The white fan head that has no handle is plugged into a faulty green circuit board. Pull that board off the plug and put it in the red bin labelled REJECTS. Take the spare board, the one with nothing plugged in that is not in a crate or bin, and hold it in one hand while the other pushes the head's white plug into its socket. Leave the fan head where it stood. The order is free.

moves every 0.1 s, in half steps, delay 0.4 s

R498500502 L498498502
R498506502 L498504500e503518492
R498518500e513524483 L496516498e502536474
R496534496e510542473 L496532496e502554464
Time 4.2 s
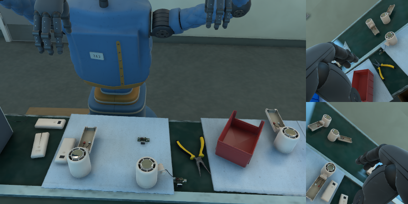C540 R443574408500600500495500400096t517487622i529606624m506607625r482607621e376556464 L549568437500600500504500600096t517513622i529394623m506393625r482393621e587577495

R496548496502500500500e508552469 L498544496502500500500e505558478
R498554500e506554470 L498552500e510556495
R498546502e506548474 L498544504e510550501
R498536502e509542477 L498536502e508544499
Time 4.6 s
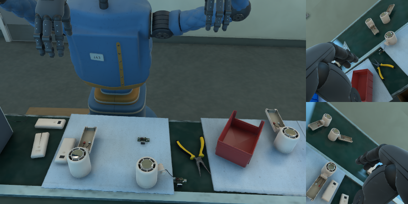C540 R443578407500600500495500400096t517487622i529606624m506607625r482607621e375561461 L548572436500600500504500600096t517513622i529394623m506393625r482393621e587583490

R496532502e509540479 L496532502e506540498
R498534502e509540477 L496534502e506542498
R498534504e509538479 L498532502e506540500
R498532504e509538479 L498534498502500500500e504542496
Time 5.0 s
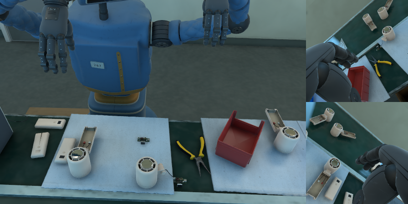C540 R443589407500600501495501400096t517487622i529606624m506607625r482607621e374572455 L549582436500600501504499600096t517513622i529394623m506393625r482393621e588593488

R496534504e509542477 L497546486504500500500e503548484
R498536504e509542477 L496554476506500500500e503550478
R498532506e511538479 L496550476506500500500e501548480
R499522510e515536481 L497538482506500500500e499542478
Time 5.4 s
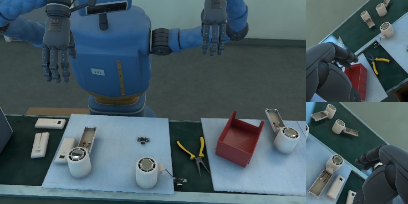C540 R443596407500600501495501400096t517487622i529606624m506607625r482607621e373581451 L548590436500600501505499600096t517513622i529394623m506393625r482393621e589601487

R499508510498500500500e515522485 L497518492e497528482
R499498508 Le502514496
hold
hold
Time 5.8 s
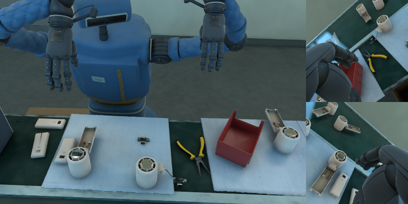C540 R443604408500600501495501400096t517487622i529606623m506607625r482607621e373589447 L548602430500600506504494600096t517513622i529394623m506393625r482393621e588610482

hold
hold
Lm500503500
Lm500519498r501513502
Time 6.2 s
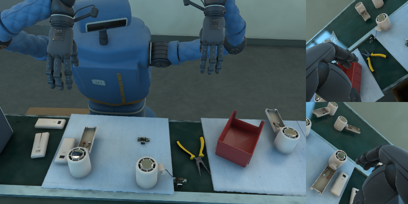C540 R443603409500600500495500400096t517487622i529606623m506607625r482607621e373590447 L548602430500600506504494600096t517513622i529394623m506393625r482393621e588610481

Lm500547484r504545493
Li500501500m500557461r505561469
Lm500542455r503550451
Lm500518466r501524454
hold
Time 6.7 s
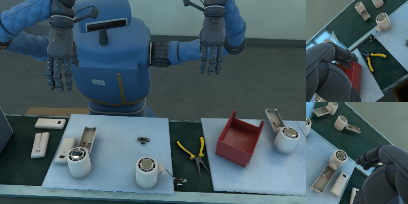C540 R443603408500600500495500400096t517487622i529606623m506607625r482607621e373590447 L548602430500600507504493600096t517513622i529394623m506405624r483400622e588611481

hold
Lr500500496
Rm500497500 Lm500500499r500500498
Rm500480498r501487501
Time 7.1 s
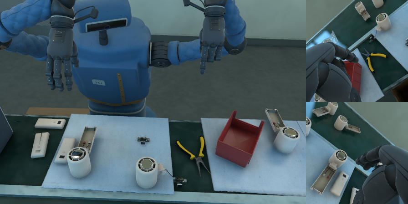C540 R443603408500600500495500400096t517487622i529606623m506607625r482607621e373590447 L548602430500600507504493600071t517513622i529395624m506456578r487459573e588611481

Rm500453484r503461495
Ri500499500m500443461r505439469
Rm500458455r504448452
Rm500482466r501473452
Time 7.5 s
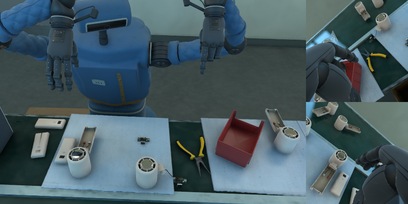C540 R443603408500600500495500400096t517487622i529606623m506601625r482604621e373590447 L548602430500600507504493600071t517513622i529395624m506456575r487460567e588611481

hold
Rr500500491
Rt500501500i500497501r500500497 Lt500499500i500503501
Rt500506502i499489502 L489504491500504500500t500494502i499509502
